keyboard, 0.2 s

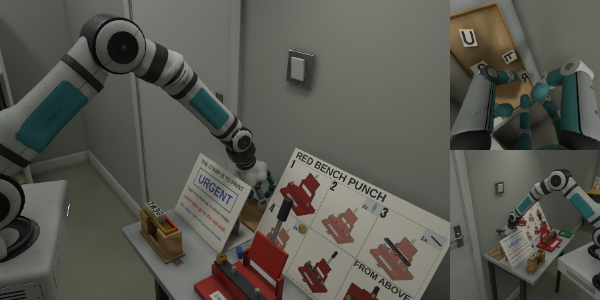R 118 619 956, 33 90 27, 75 -8 -65, 34, tips 0 -35 147, 25 -8 108, 12 16 147, -12 16 147, -26 -9 108. Base. Camera 687, 1 44 90, 100 -2 0

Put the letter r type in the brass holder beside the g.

> d7 f11 w6
